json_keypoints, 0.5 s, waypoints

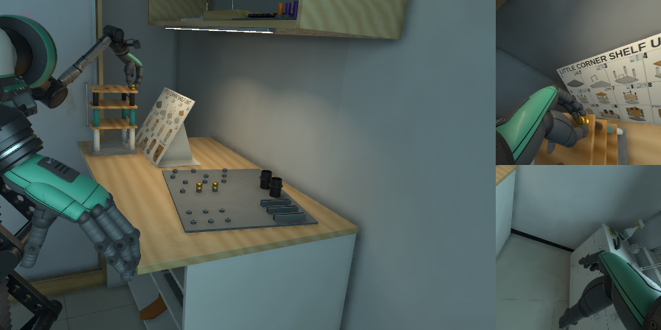R 401 -548 1035, 0 0 -100, 100 0 0, 96, tips 15 -12 123, 21 106 124, 4 106 125, -13 107 122, -28 104 102. L 244 743 1097, -6 2 -100, -54 -84 1, 14, tips 16 -30 124, 24 -59 126, 7 -59 125, -11 -42 56, -22 -42 51. Base. Camera 540 -1001 1303, 11 95 -29, 99 -9 8
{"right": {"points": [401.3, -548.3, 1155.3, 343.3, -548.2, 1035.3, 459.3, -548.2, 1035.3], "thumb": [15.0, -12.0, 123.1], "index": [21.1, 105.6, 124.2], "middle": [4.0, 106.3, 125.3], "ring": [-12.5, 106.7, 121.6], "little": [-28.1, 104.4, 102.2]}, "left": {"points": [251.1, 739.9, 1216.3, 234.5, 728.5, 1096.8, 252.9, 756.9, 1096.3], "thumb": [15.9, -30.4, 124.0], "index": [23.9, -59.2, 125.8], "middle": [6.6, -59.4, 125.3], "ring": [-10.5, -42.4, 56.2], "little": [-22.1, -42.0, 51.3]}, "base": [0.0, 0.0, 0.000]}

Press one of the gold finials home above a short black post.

{"right": {"points": [401.3, -548.3, 1155.2, 343.4, -548.3, 1035.2, 459.4, -548.2, 1035.3]}, "left": {"points": [250.9, 739.9, 1202.2, 238.0, 734.1, 1082.6, 249.0, 751.1, 1082.3], "thumb": [18.3, -57.8, 113.7], "index": [21.5, -45.7, 120.6], "middle": [5.2, -46.0, 119.6], "ring": [-10.4, -43.3, 56.0], "little": [-21.6, -41.7, 51.6]}, "base": [0.1, -0.2, 0.000]}
